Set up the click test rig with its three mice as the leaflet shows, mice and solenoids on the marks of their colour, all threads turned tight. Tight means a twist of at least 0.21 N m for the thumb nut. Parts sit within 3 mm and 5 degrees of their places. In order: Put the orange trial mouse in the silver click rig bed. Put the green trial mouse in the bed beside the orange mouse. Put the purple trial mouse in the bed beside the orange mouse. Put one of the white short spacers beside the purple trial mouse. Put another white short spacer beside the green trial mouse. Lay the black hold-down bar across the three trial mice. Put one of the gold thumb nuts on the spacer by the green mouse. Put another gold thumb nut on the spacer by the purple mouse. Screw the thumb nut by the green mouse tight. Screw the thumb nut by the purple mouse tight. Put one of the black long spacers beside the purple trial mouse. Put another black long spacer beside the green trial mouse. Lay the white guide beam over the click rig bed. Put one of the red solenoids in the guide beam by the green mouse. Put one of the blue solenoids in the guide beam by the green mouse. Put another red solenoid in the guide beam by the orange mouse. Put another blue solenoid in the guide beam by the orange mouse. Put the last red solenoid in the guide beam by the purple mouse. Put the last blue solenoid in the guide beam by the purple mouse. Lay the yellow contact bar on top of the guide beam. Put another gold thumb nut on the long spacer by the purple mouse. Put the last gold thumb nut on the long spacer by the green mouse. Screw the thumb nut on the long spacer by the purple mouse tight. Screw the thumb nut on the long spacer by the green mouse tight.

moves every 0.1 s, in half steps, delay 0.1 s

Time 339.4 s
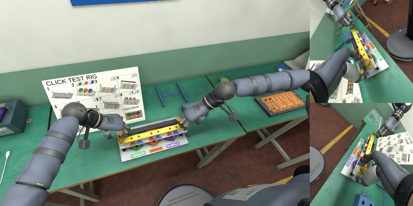C552 R544650336500600500405500470039t515521624i524572626m508579626r490540566l478539560e644586348 L464650317500600500404500471038t515478625i524423626m506428625r490460566l479461560e433597236

R450502509m499495499e448490508 L546504500
R477500453m500499500 L524500553
R515500428 L489500575t500501500
R543498449 L462498551
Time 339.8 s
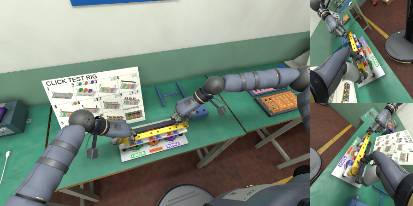C552 R536650339500600500404500470037t514520624i524572626m506572625r490540566l478539560e636586349 L471651315500600499404500471037t518480625i524428625m506428625r490460566l479461560e433597234

R550498495t503504500 L454498503t497496499
R524500548e523514496 L476498449t500499500
R485500577e485518506 L513500420
R457500555m498492499e460512511 L539502447
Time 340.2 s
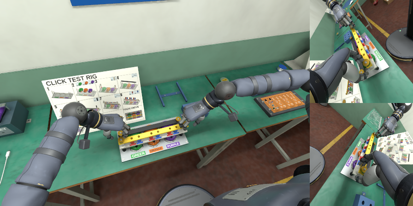C552 R544650336500600500405500470039t515522624i524572626m508579627r490540566l478539560e643586348 L464650317500600500404500471038t515479624i524423626m506428625r490460566l479461560e433598236

R452502508m499495499e452498508 L547502499
R477502453m500499499e473482501 L524500553e496490555
R510500431m500501500e504474495 L492500573
R523498467t501501500m500501500e518488495 L481498531
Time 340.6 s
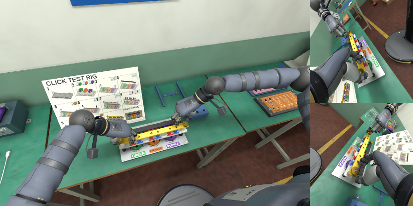C552 R536651339500600500404500470037t514520624i524572626m506571625r490540566l478539560e636586349 L471651315500600499404500471038t518481625i524428625m506428625r490460566l479461560e433597234

R517498518t503505500 L486498478t497494499
R509498529 L490498469t499498499
Rt500501500 Lt500499500
hold
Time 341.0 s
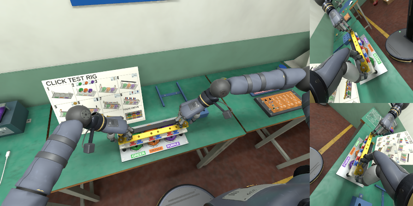C552 R540650338500600500404500471035t515522624i524572626m506572625r490540566l478539560e640585349 L468650316500600500404500471035t515478624i524428625m506428625r490460566l479461560e433597235

L500502500
Rt500499500 L500500500500498500500
L499500498500484500500
L499502498500470500500
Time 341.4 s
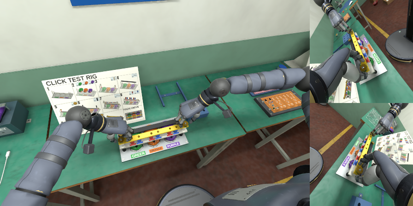C552 R540650338500600500404500471036t515522624i524572626m506572625r490540566l478539560e640585349 L468650316500600500405500470035t515478624i524428625m506428625r490460566l479461560e433597235

R500500500 L499504498500464500500
L499502498500464500500
L500500500502464499500
L500500500502462499500
